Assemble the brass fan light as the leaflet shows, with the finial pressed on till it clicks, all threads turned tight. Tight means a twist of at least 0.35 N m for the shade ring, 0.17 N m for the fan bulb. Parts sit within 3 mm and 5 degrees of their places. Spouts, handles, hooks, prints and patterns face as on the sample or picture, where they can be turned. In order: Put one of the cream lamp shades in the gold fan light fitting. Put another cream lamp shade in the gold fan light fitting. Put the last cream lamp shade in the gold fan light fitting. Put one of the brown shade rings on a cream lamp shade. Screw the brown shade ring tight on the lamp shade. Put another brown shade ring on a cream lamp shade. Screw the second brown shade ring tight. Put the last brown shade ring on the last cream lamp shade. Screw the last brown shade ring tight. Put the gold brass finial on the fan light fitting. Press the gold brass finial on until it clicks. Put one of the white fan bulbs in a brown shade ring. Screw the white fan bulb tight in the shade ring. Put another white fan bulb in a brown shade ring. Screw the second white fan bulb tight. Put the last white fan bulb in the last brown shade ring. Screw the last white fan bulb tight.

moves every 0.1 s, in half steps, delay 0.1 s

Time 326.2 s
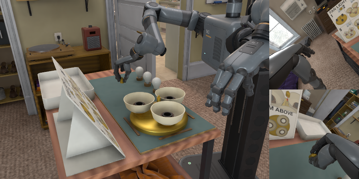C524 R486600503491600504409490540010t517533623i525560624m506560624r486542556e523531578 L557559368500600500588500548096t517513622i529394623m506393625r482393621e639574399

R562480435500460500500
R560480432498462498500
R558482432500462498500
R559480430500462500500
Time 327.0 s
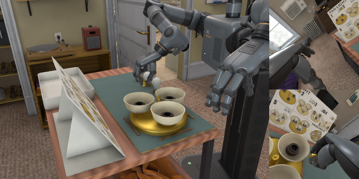C524 R512592472490600499402490484010t517533623i525560624m506560624r486542556e524527564 L557560368500600500588500548096t517513622i529394623m506393625r482393621e639574399

R550488424500470500500
R539498438498478500500e508500457
R527504456498484500500
R514504478
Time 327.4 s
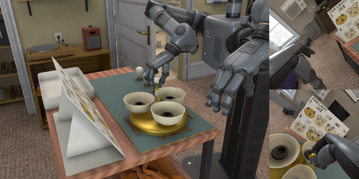C524 R521590457491600497407490465010t517533623i525560624m506560624r486542556e526527554 L557560368500600500588500548096t517513622i529394623m506393625r482393621e639574399

hold
hold
hold
R500508502
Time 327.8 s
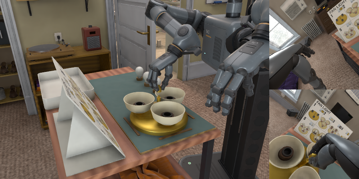C524 R522591455491600496408490463010t517533623i525560624m506560624r486542556e526528554 L557560368500600500588500548096t517513622i529394623m506393625r482393621e639574399

R500516502t502524491m500486493
R500518500
R500516500
R498516502
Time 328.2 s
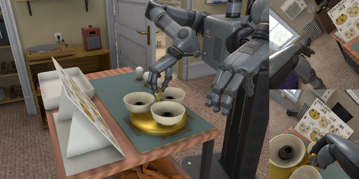C524 R522594455491600496408490463010t517533623i525559624m506559624r486542556e526529553 L557560368500600500588500548096t517513622i529394623m506393625r482393621e639574399

R498514502
R500508500
hold
hold
